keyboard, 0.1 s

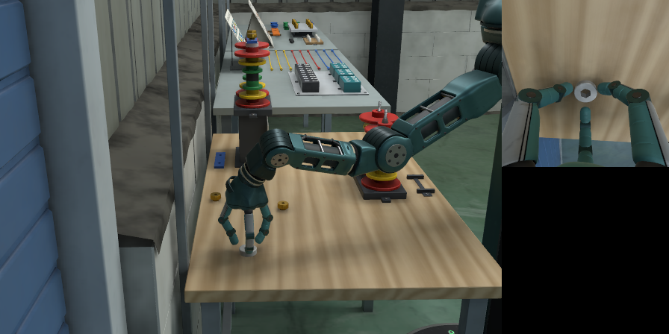R -15 620 1196, 0 100 0, 91 -1 -41, 45, tips 0 -31 152, 26 15 152, -26 15 152. Base. Camera 650, 0 35 94, 100 1 0

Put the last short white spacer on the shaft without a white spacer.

> f4 x8
